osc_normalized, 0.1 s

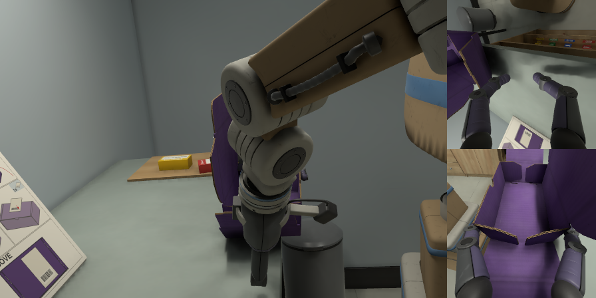R 403 -74 44, -15 83 -53, 98 18 0, 126, tips 0 -78 144, 0 81 143. L 337 287 47, 26 -48 -84, -15 84 -53, 40, tips 0 28 146, 0 -28 146. Base. Camera 175 809 344, 34 -91 -24, -94 -32 -11

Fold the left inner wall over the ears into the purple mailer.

[0.005, -0.003, 0.006, 0.001, 0.025, -0.001, -1.00, 0.000, -0.012, -0.013, 0.000, 0.013, -0.013, 0.006, -0.020, 0.002, 0.000, 0.000, 0.000, 0.37, 0.000, 0.000, 0.000, 0.000, 0.000, 0.000, 0.000, 0.000, 0.000]
